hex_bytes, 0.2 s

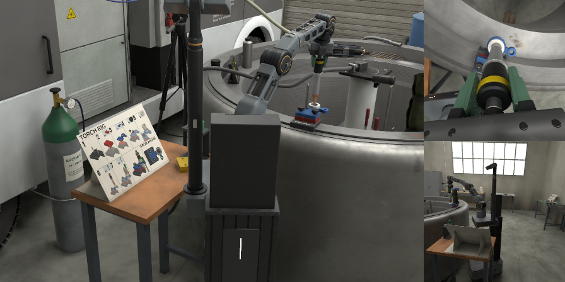R 474 645 2159, 0 99 15, 100 0 -1, 37. Base. Camera 1949, 1 43 90, 100 -1 0

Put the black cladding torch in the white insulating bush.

7F47F887A800800800FF3800800800
